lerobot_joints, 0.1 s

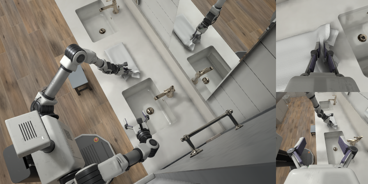R joints 161 4 108 68 -70 57, 514 -72 391, 8 89 -44, 100 -9 0, 96. L joints 122 20 101 146 -24 -6, 687 333 38, 70 -16 -70, -32 -94 -10, 10. Torso joints 702. Camera 403 -349 1518, 16 32 -93, 87 -49 -1
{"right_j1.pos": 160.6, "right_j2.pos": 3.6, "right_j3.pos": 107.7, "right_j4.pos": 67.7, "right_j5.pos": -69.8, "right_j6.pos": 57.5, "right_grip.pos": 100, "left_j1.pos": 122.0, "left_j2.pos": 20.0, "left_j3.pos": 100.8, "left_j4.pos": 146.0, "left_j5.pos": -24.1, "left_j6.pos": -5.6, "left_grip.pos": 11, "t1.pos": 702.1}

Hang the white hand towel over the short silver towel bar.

{"right_j1.pos": 160.7, "right_j2.pos": 3.7, "right_j3.pos": 107.9, "right_j4.pos": 67.6, "right_j5.pos": -69.7, "right_j6.pos": 57.4, "right_grip.pos": 100, "left_j1.pos": 122.1, "left_j2.pos": 20.0, "left_j3.pos": 100.9, "left_j4.pos": 145.9, "left_j5.pos": -24.1, "left_j6.pos": -5.5, "left_grip.pos": 6, "t1.pos": 729.7}
